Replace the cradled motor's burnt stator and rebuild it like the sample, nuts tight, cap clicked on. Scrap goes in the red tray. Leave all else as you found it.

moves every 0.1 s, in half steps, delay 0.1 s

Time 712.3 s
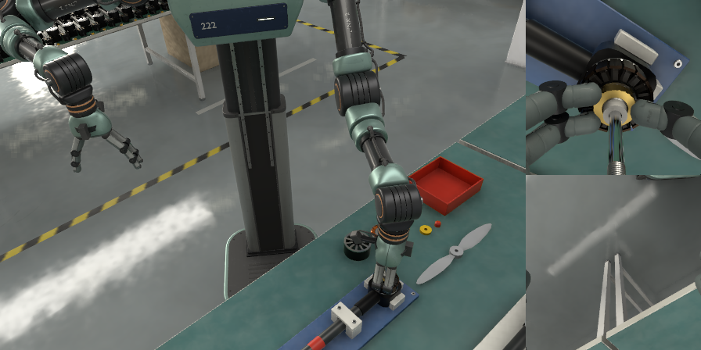C539 R394639443500600500600500504126t500425646i512574647m488574647e341568501 L552694389500600500522500597020t500521629i512484631m488484631e545619467

L503498507500386500500
L501500506500384500500
L501500506500386500500
L501500506500384500500
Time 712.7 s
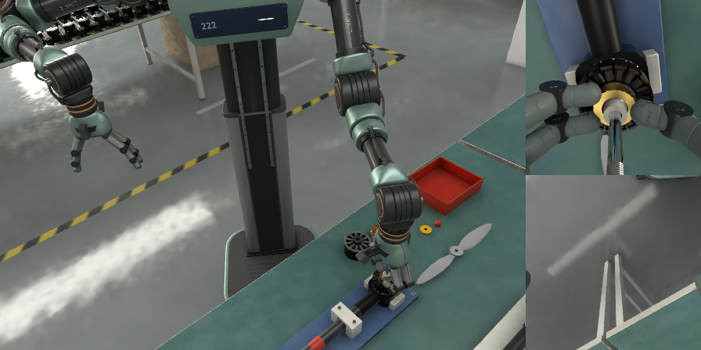C539 R394639443500600500600500504126t500425646i512574647m488574647e341568501 L552694389500600500443500582020t500520629i512484631m488483631e545619468

L501500504500386500500
L501500504500388500500
L499500504500386500500
L499500504500386500500
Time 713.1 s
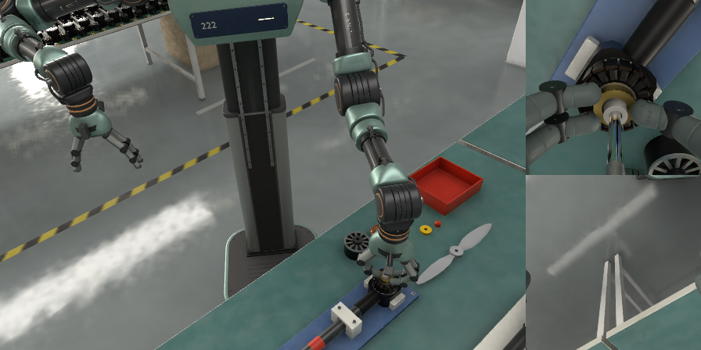C539 R394639443500600500600500504126t500425646i512574647m488574647e341568501 L552694389500600500403500524020t500521629i512484631m488484631e545619468

L499500504500386500500
L499500504500386500500
L499500504500384500500
L500500502500388500500
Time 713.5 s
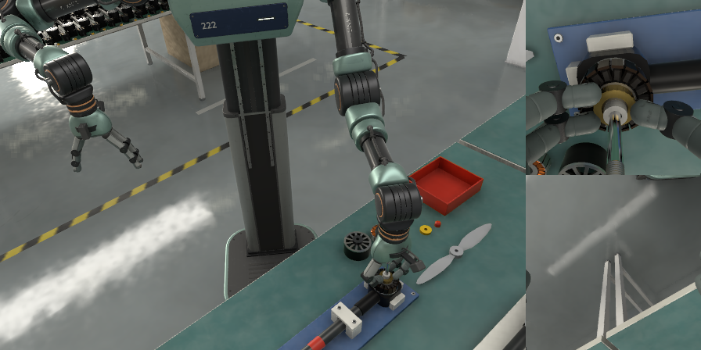C539 R394639443500600500600500504126t500425646i512574647m488574647e341568501 L552694390500600500417500445020t500521629i512484631m488484631e545619467

L500500502500388500500
L500500502500398500500
L500500502500416500500
L502500502500452500500
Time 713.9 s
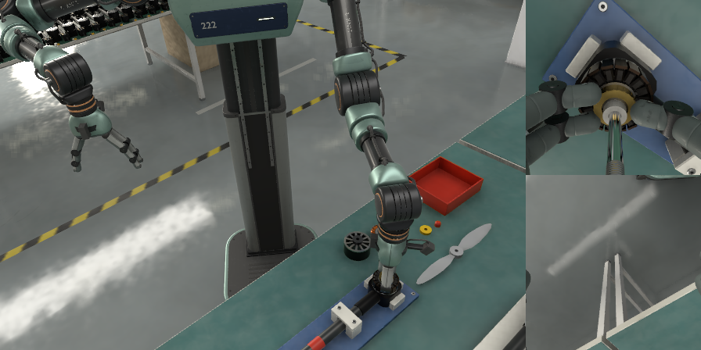C539 R394639443500600500600500504126t500425646i512574647m488574647e341568501 L552694390500600500478500402020t500521629i512484631m488484631e545619467

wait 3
Lt500490495i500510495m500510495
Lt500499500i500501500m500501500
L502500502500504500500t500502500i500499500m500499500
Lt500503500i500497500m500497500
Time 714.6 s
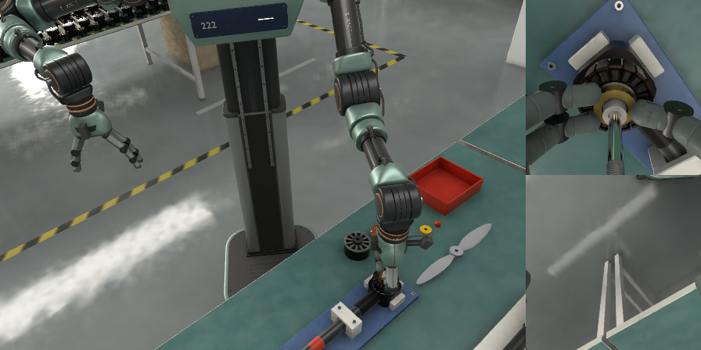C539 R394639443500600500600500504126t500425646i512574647m488574647e341568501 L552694390500600501492501400020t500521629i512484631m488484631e545619467

Lt500504500i500495500m500495500
L502498500500508500500t500507501i500491500m500491500
L502498500500532500500t500506500
L500496500498560502500t500502500i500495499m500495499
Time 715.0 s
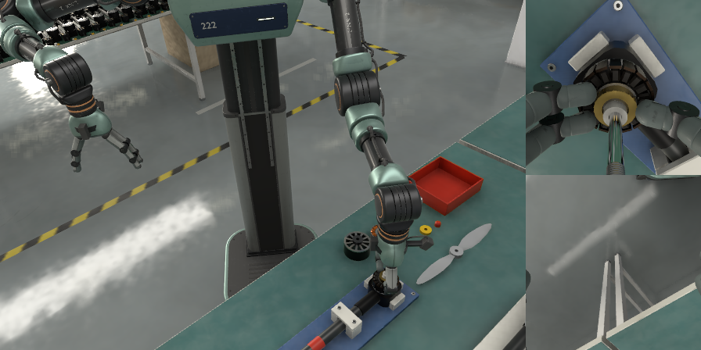C539 R394639443500600500600500504126t500425646i512574647m488574647e341568501 L552694390500600501486501401032t500527630i512477631m488477631e545619467

L500498502498586502500t500499499
L502498502500604500500t500498500i500500499m500500499
L502498502500612500500
L502498502500616500500
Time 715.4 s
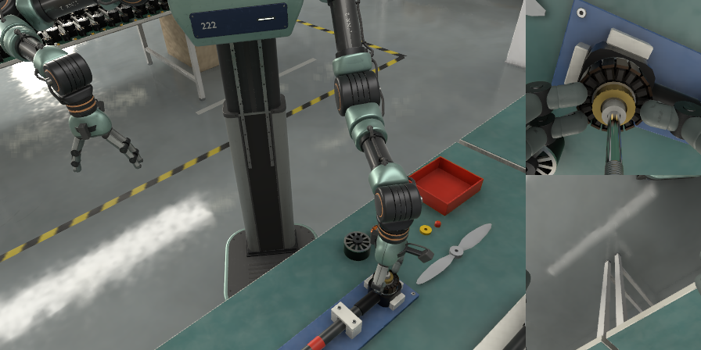C539 R394639443500600500600500504126t500425646i512574647m488574647e341568501 L552694390500600500437500423036t500527629i512474631m488474631e545619467

L502498502500614500500
L502498502500614500500
L502498502500614500500
L502498502500612500500
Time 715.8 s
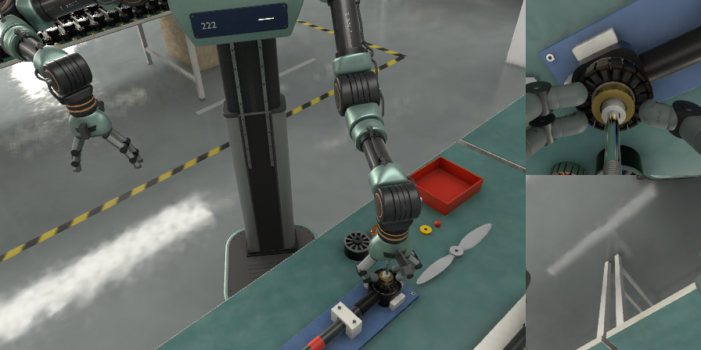C539 R394639443500600500600500504126t500425646i512574647m488574647e341568501 L552694390500600500400500505035t500527630i512475630m488475630e545619468

L502498502500614502500
L502498502500616502500
L502498502500612500500
L502498502500614500500
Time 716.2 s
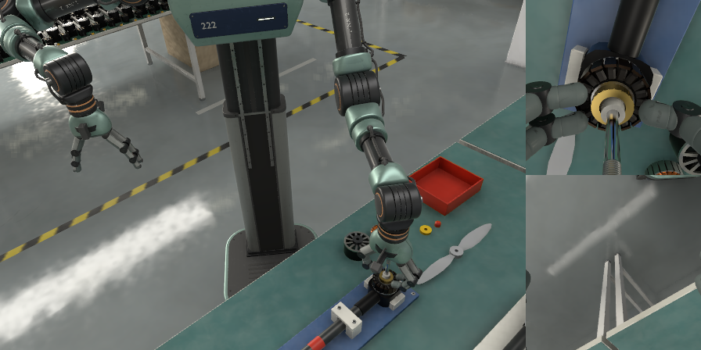C539 R394639443500600500600500504126t500425646i512574647m488574647e341568501 L552694390500600500436500577035t500527630i512475630m488475630e545619468

L502500502500614500500
L502498502500612500500
L502498502500614500500
L502498502500616500500
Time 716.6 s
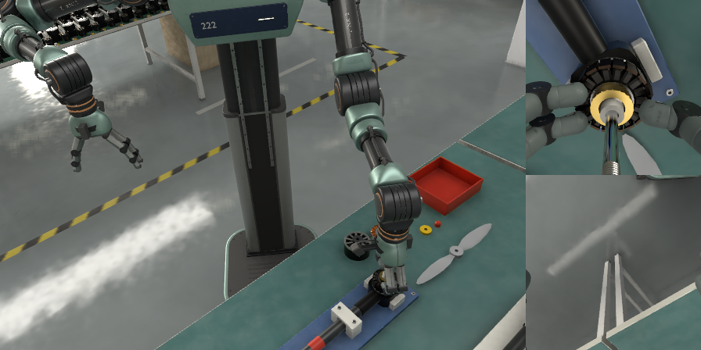C539 R394639443500600500600500504126t500425646i512574647m488574647e341568501 L552694390500600500503500600035t500527630i512475630m488475630e545619468

L502500502500614500500
L502498502500614500500
L502498502500612500500
L502498502500614500500
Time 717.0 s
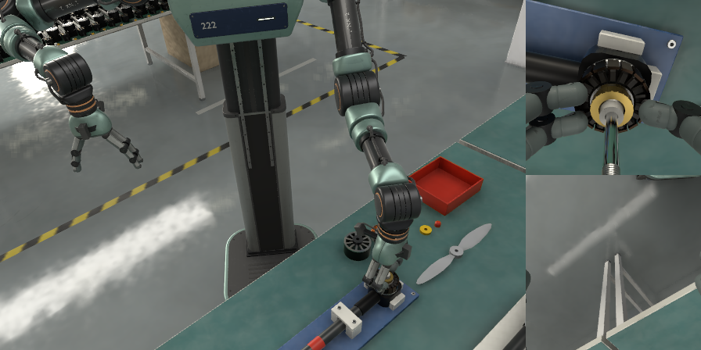C539 R394639443500600500600500504126t500425646i512574647m488574647e341568501 L552694390500600500576500565035t500527630i512475630m488475630e545619468

L502498502500616500500
L502498500500614500500
L502498500500614500500
L500498502500614500500
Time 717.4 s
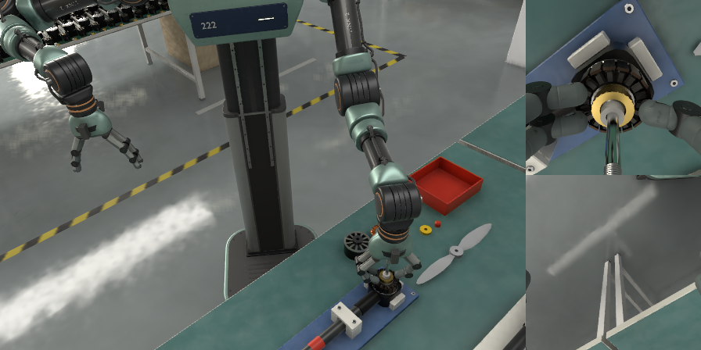C539 R394639443500600500600500504126t500425646i512574647m488574647e341568501 L552694390500600500597500478035t500527630i512475630m488475630e545619468

L500498502502614500500
L502498502502614500500t500496500i500504500m500504500
L502498502500602500500t500495500i500505500m500505500
L502500502500582500500
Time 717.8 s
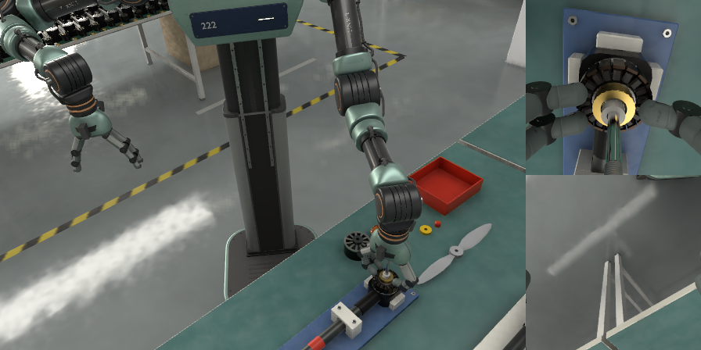C539 R394639443500600500600500504126t500425646i512574647m488574647e341568501 L552694390500600501551501414032t500525630i512476630m488476630e545619467

L502498502500550500500t500497500i500505500m500505500
Lt500503500i500505500m500505500
L499498504500500502500i500505500m500505500
L499500504500492502500i500505500m500505500
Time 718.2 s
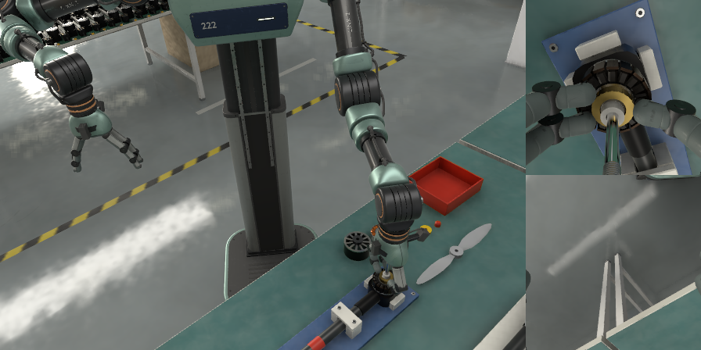C539 R394639443500600500600500504126t500425646i512574647m488574647e341568501 L552694390500600501524501403025t500524630i512482630m488482630e545619467

L502498502498468500500i500502500m500505500
L502498500498438500500t500498500i500500501m500500501
L500498500500412500500t500494498i500502499m500502499
L502498498500394500500t500491497i500504498m500505497
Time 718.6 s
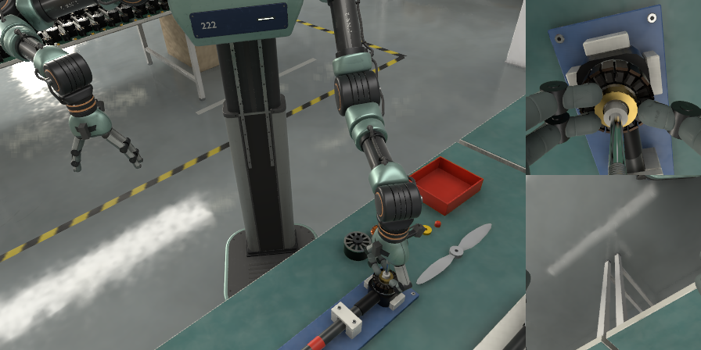C539 R394639443500600500600500504126t500425646i512574647m488574647e341568501 L552694390500600500544500410024t500526630i512484631m488484631e545619468

L502498500500386500500t500489495i500507496m500508495
L502498500500386500500m500508496
L502498500500384500500t500491496i500508496m500510495
L502498500500386500500
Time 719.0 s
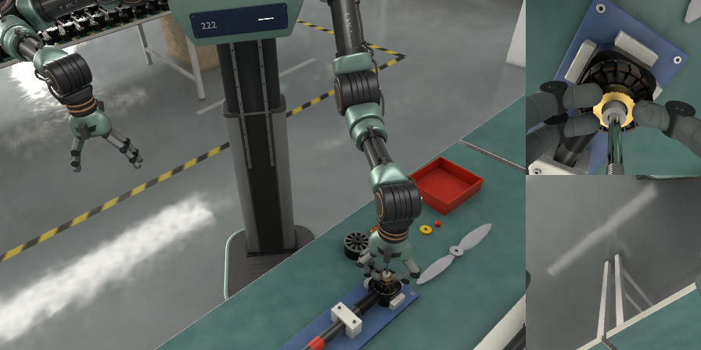C539 R394639443500600500600500504126t500425646i512574647m488574647e341568501 L552694390500600500595500469021t500522629i512485630m488483631e545619468

L502498500500388500500
L504498501500384500500
L504498501500386500500
L503498503500384500500
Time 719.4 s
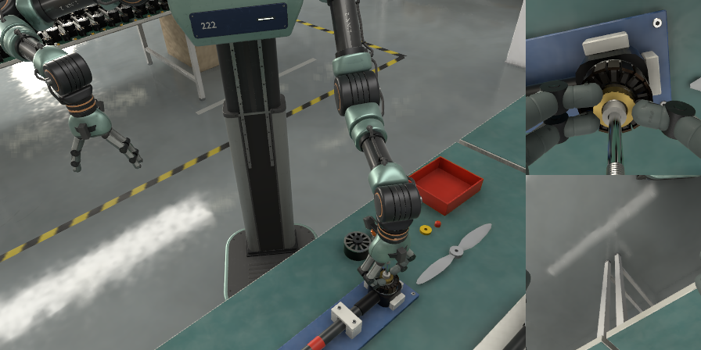C539 R394639443500600500600500504126t500425646i512574647m488574647e341568501 L551694390500600500581500558021t500522629i512485630m488483631e545619467

L503498503500386500500
L505498503500384500500
L505498505500386500500
L505498505500386500500
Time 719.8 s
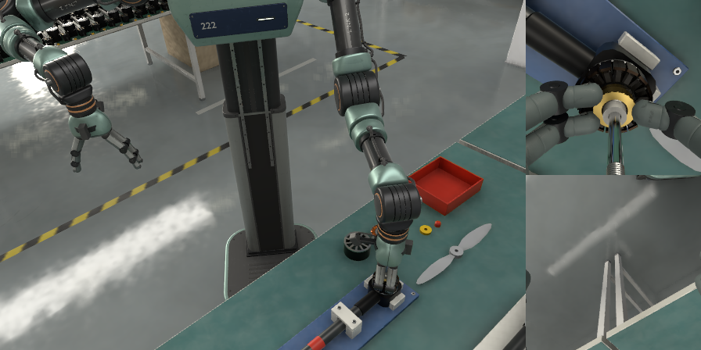C539 R394639443500600500600500504126t500425646i512574647m488574647e341568501 L551694389500600500523500597021t500522629i512485630m488483631e545619467

L503498505500386500500
L503498505500386500500
L503498507500386500500
L503498507500384500500
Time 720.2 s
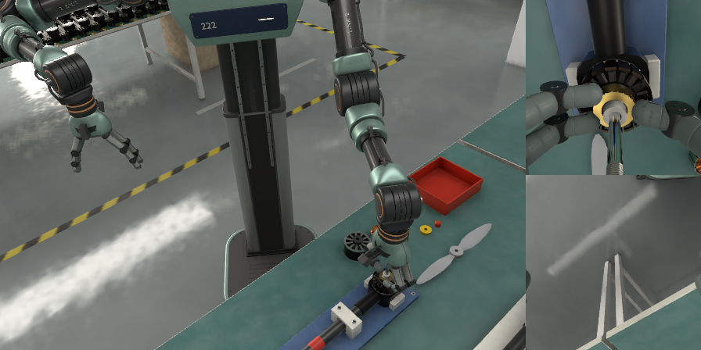C539 R394639443500600500600500504126t500425646i512574647m488574647e341568501 L552694389500600500444500583021t500522629i512485630m488483631e545619467

L503498507500384500500
L501498506500384500500
L501498506500388500500
L501498506500388500500
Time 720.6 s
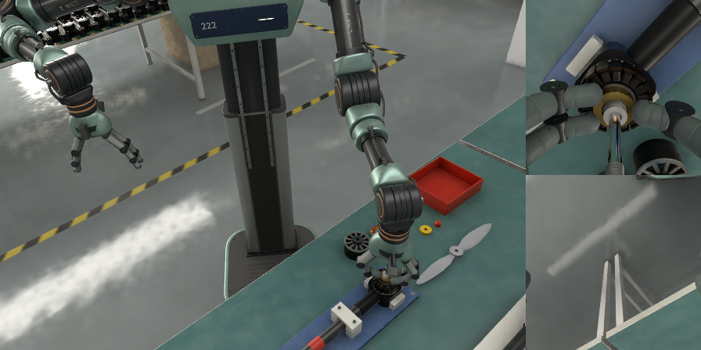C539 R394639443500600500600500504126t500425646i512574647m488574647e341568501 L552694389500600500401500513021t500522629i512485631m488483631e545619468

L499498506500386500500
L499498506500384500500
L499498506500384500500
L499498504500390500500
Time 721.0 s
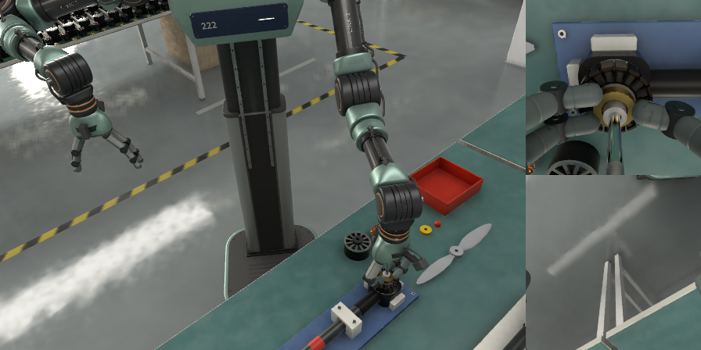C539 R394639443500600500600500504126t500425646i512574647m488574647e341568501 L552694389500600500423500436021t500522629i512485631m488483631e545619468

L499498504500400500500
L499498504500418500500
L500498502500452500500
hold
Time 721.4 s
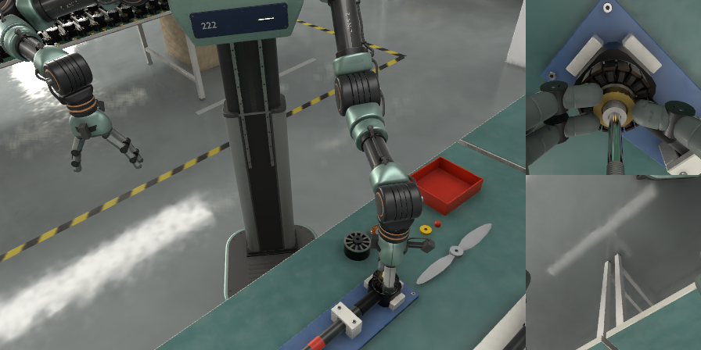C539 R394639443500600500600500504126t500425646i512574647m488574647e341568501 L552694390500600500489500401021t500522629i512485631m488483631e545619468

hold
L500498502500500500500
Lt500493497i500506497m500508497
Lt500498499i500502499m500503499
L500500502500502500500t500501500i500499500m500499500
Lt500502500i500498500m500498500
L500498502500508500500t500504500i500496500m500496500
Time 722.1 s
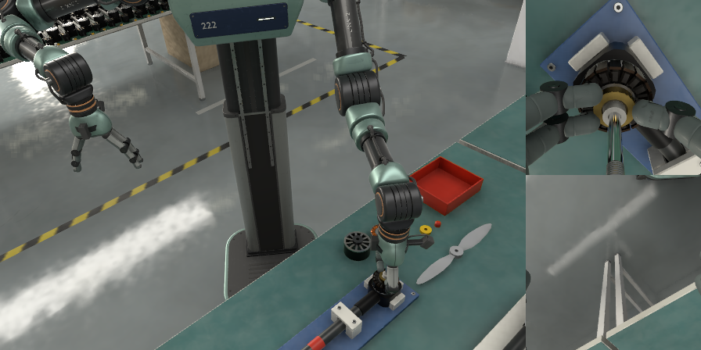C539 R394639443500600500600500504126t500425646i512574647m488574647e341568501 L552694390500600500492500400021t500522629i512484631m488483631e545619468

L500498502500532500500t500505500i500495500m500495500
L500498502500560500500t500506500i500491500m500493500
L502500502500588500500t500502500i500493500
L503498503500606500500
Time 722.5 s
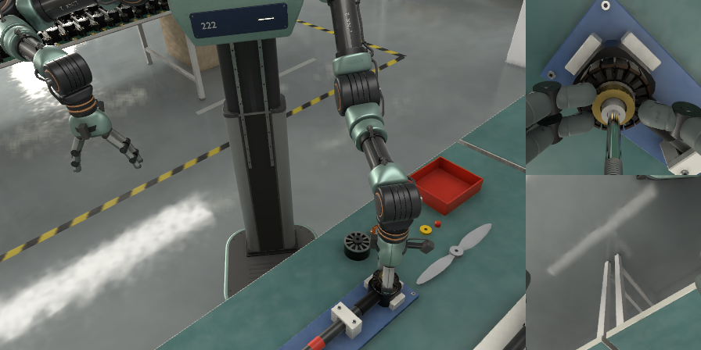C539 R394639443500600500600500504126t500425646i512574647m488574647e341568501 L552694390500600500470500405031t500527629i512479631m488478631e545619468

L503498503500612500500t500498500m500499499
L502498502500614500500
L502498502500612500500
L502498502500614500500
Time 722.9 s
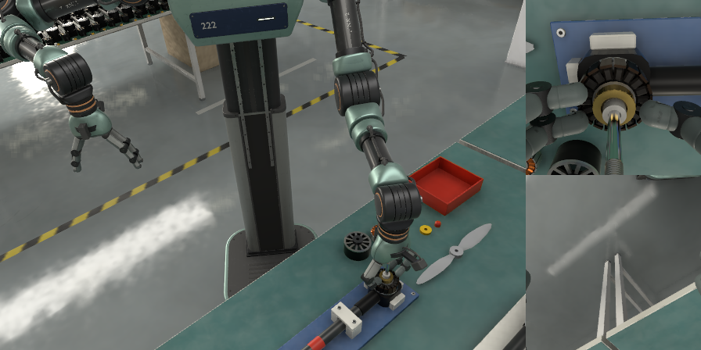C539 R394639443500600500600500504126t500425646i512574647m488574647e341568501 L552694390500600500411500455035t500527629i512474631m488475631e545619468

L502498502500614500500
L502498502500614500500
L502498502500614500500
L502498502500612500500
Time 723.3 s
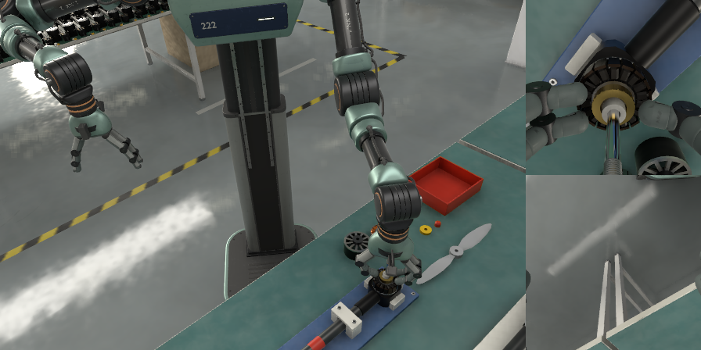C539 R394639443500600500600500504126t500425646i512574647m488574647e341568501 L552694390501600500407501536034t500526629i512474631m488475630e545619468

L502498502500616502500
L502498502500614502500
L502498502500614500500
L500498502500614500500
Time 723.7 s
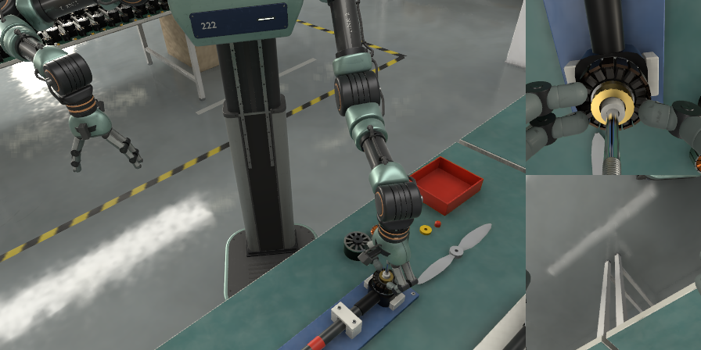C539 R394639443500600500600500504126t500425646i512574647m488574647e341568501 L552694390500600500463500593034t500526629i512474631m488475630e546620468

L500498502500612500500
L502498502500614500500
L502500502500616500500
L502500502500614500500
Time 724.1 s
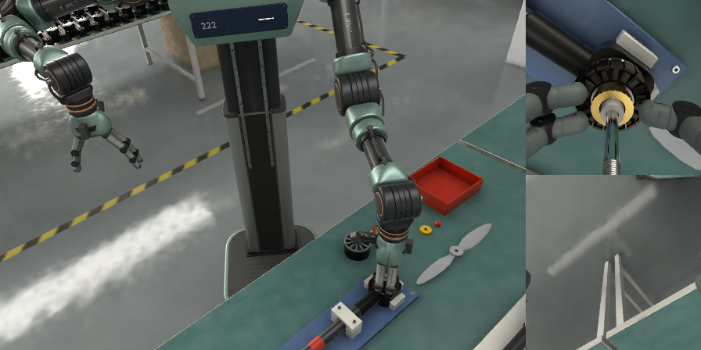C539 R394639443500600500600500504126t500425646i512574647m488574647e341568501 L552694390500600500552500586034t500526629i512474631m488475630e545619468

L502498500500616500500
L502498500500614500500
L502498502500614500500
L502498502500614500500
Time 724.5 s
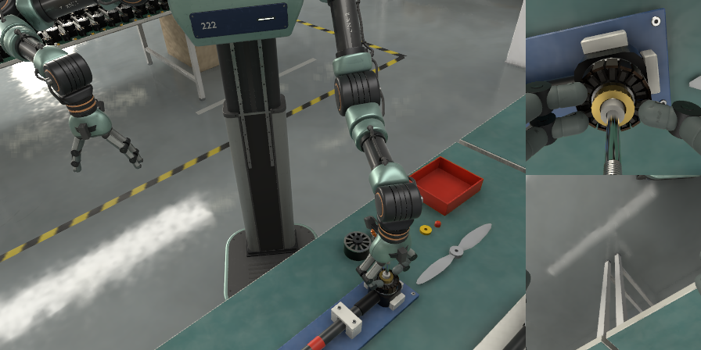C539 R394639443500600500600500504126t500425646i512574647m488574647e341568501 L552694390500600500596500529034t500526629i512474631m488475630e545619468

L502498502500614500500
L502498502500612500500
L502498502500612500500
L502498502500612500500t500496500i500504500m500504500
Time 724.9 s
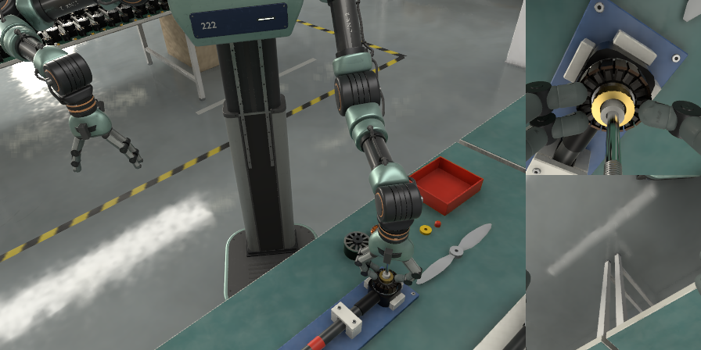C539 R394639443500600500600500504126t500425646i512574647m488574647e341568501 L552694390500600500586500450034t500526629i512474631m488475630e545619468

L500498502500600500500t500495500i500505500m500505500
L500498502500584500500i500505500
L502498502500548500500t500497500i500505500m500505500
Li500505500m500505500
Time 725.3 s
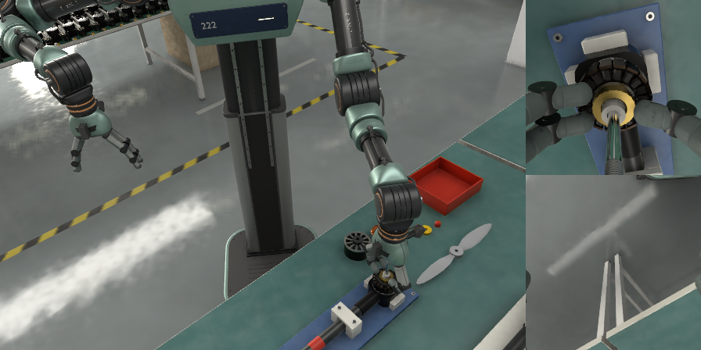C539 R394639443500600500600500504126t500425646i512574647m488574647e341568501 L552694390500600500527500404026t500522629i512479631m488479630e545619467

Lt500503500i500505500m500505500
L502498502500492500500i500505500m500505500
L502498502500468500500i500505500m500499500
L502498502500438500500t500496499i500502499m500502499
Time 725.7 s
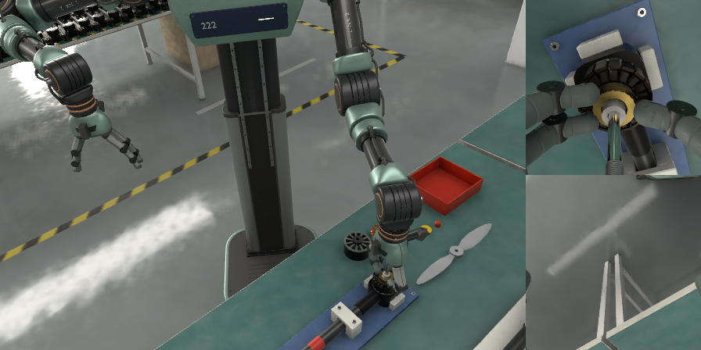C539 R394639443500600500600500504126t500425646i512574647m488574647e341568501 L552694390500600501528500404023t500524629i512484631m488483631e545619467

L500498500500410500500t500492497i500504497m500504497
L500500500498396500500t500489496i500505496m500508496
L500498500498386500500t500494498i500504498m500505498
L500498500500384500500t500494498i500505497m500506497
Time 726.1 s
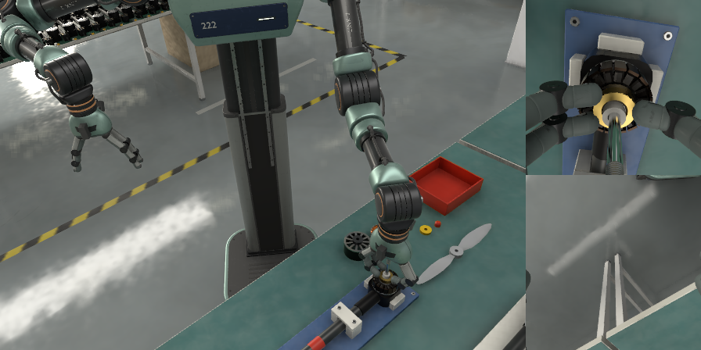C539 R394639443500600500600500504126t500425646i512574647m488574647e341568501 L552694390500600500575500433021t500521629i512484631m488482630e545619468

L502498500500384500500t500493497i500506497m500507497
L502498500500388500500t500492496i500507496m500508496
L502498500498384500500
L504498501500386500500
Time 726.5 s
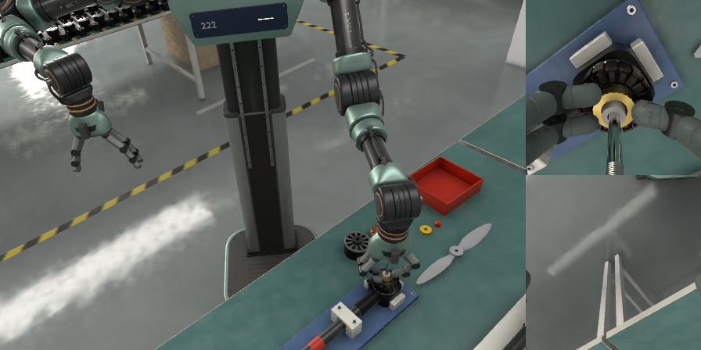C539 R394639443500600500600500504126t500425646i512574647m488574647e341568501 L551694390500600500598500520021t500521629i512484631m488482630e545619468

L504498501500384500500
L504498501500386500500
L504498501500386500500
L505498503500384500500
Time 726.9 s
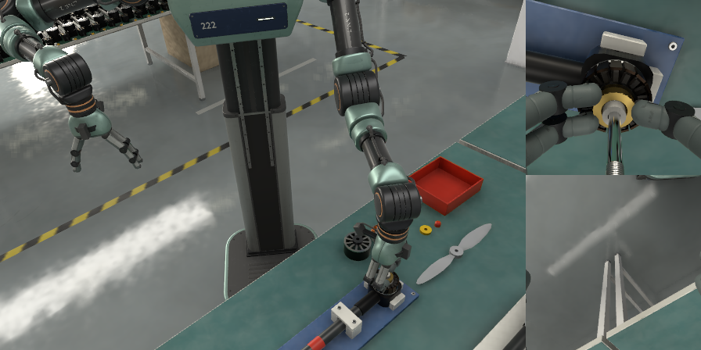C539 R394639443500600500600500504126t500425646i512574647m488574647e341568501 L551694390500600500560500580021t500521629i512484631m488482630e545619468

L505498503500384500500
L505498503500386500500
L505498505500384500500
L505498505500386500500
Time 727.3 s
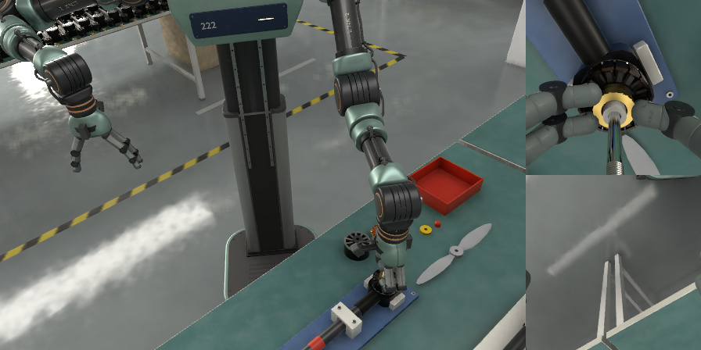C539 R394639443500600500600500504126t500425646i512574647m488574647e341568501 L551694389500600500481500598021t500521629i512484631m488482630e545619467

L503498507500386500500
L503498507500386500500
L503498507500386500500
L503496507502386500500
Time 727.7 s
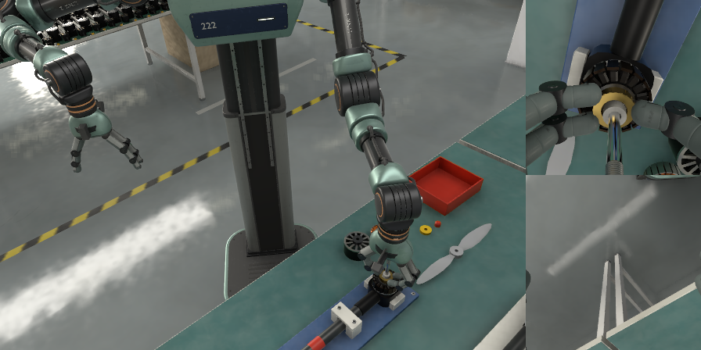C539 R394639443500600500600500504126t500425646i512574647m488574647e341568501 L552694389500600499415500552021t500521629i512484631m488482630e545619468

L501496506502384500500
L501496506500384500500
L501496506500386500500
L499494506500386500500
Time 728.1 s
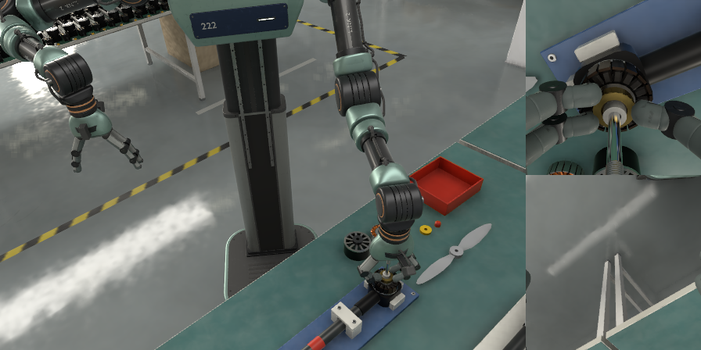C539 R394639443500600500600500504126t500425646i512574647m488574647e341568501 L552694389500600500404500472021t500521629i512484631m488482631e545619467

L499494506500384500500
L499494506500386500500
L499492504500400500500
L497492503500418500500
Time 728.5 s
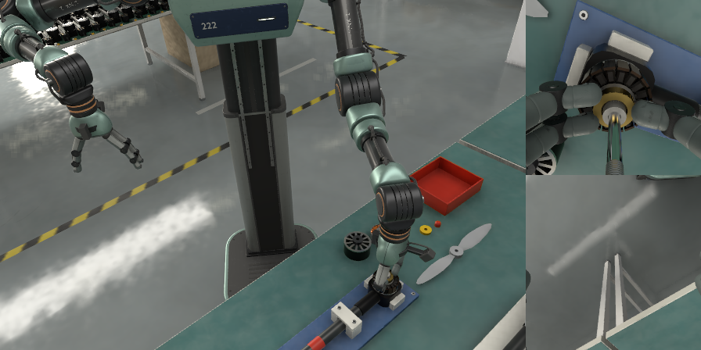C539 R394639443500600500600500504126t500425646i512574647m488574647e341568501 L552694389500600500455500411021t500521629i512484631m488483631e546619468

L497492503500450500500
L498492502500482500500
hold
hold
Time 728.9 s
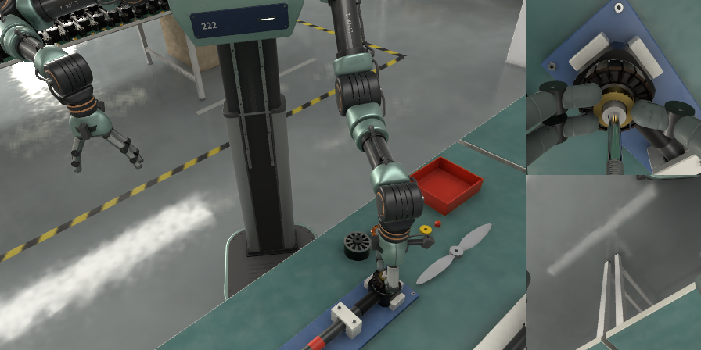C539 R394639443500600500600500504126t500425646i512574647m488574647e341568501 L552693390500600501493501400021t500521629i512484631m488483631e546619468

L499498504500500500500
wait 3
L500498502
hold
hold
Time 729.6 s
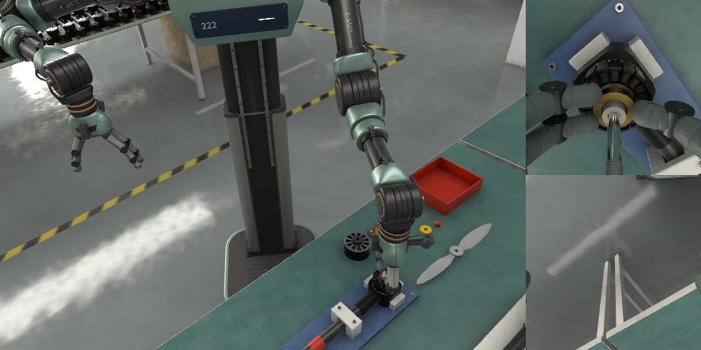C539 R394639443500600500600500504126t500425646i512574647m488574647e341568501 L552694390500600501493501400021t500521629i512484631m488483631e546619467

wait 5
L500496502t500494497i500505497m500507497
L498492502498502500500t500498499i500502499m500503499
Lt500501500i500499500m500499500
L498494502500508500500t500502500i500498500m500498500
L498494502500532500500t500504500i500496500m500496500
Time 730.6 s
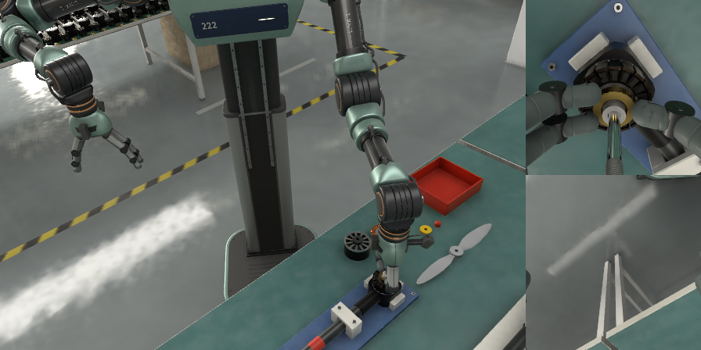C539 R394639443500600500600500504126t500425646i512574647m488574647e341568501 L552693390500600500492500400022t500522629i512484631m488482631e545619468

L500496502500562500500t500505500i500496500m500495500
L502498502500588500500i500492499m500494500
L503500503500604500500t500502500i500494499
L503500503500612500500i500496500
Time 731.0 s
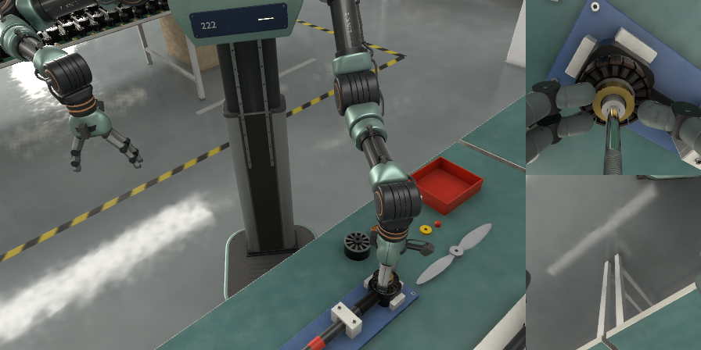C539 R394639443500600500600500504126t500425646i512574647m488574647e341568501 L551693390500600500453500412031t500526629i512479631m488478631e545619467

L503500503500616500500
L502498502500616500500
L502498502500616502500
L502498502500612502500
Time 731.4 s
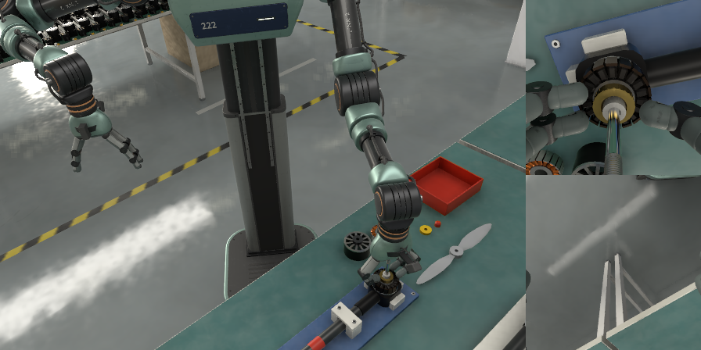C539 R394639443500600500600500504126t500425646i512574647m488574647e341568501 L552693390501600500401501484035t500527629i512475631m488475631e545619468

L502498502500614500500
L502498502500614500500
L502500502500616500500
L502500502500614500500
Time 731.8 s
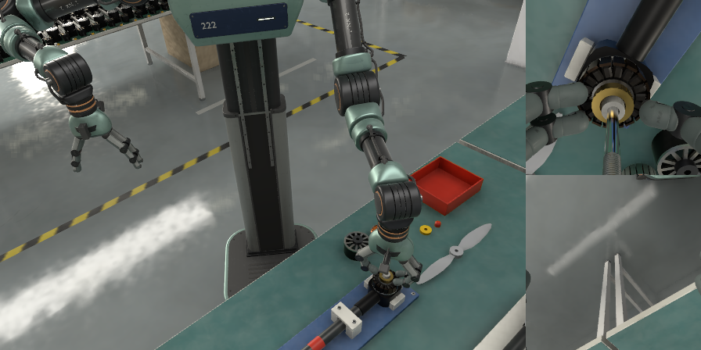C539 R394639443500600500600500504126t500425646i512574647m488574647e341568501 L552693390500600500416500554035t500527629i512475631m488475631e545619468

L502500502500614500500
L502498502500614502500
L502498502500614502500
L502498502500614500500
